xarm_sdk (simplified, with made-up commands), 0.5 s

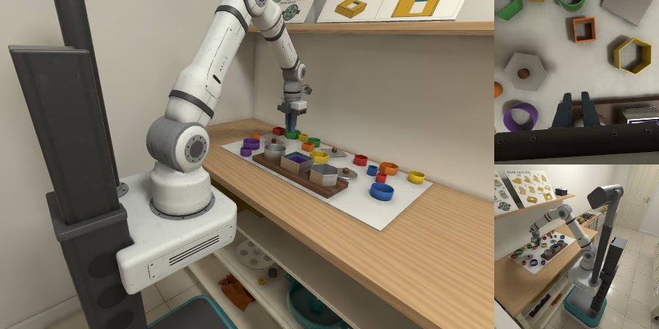R 612 129 116, 8 -1 -100, 2 -100 1, 14. Base. Camera -187 -531 433, 59 68 -43, 77 -64 4
arm.set_servo_cartesian([612.1, 129.2, 115.8, 179.5, -4.5, 1.4])
arm.set_gripper_position(109)
base.move(0.0, 0.0, 0.0)

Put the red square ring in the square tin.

arm.set_servo_cartesian([691.0, 231.0, 114.3, 180.1, -8.7, 1.5])
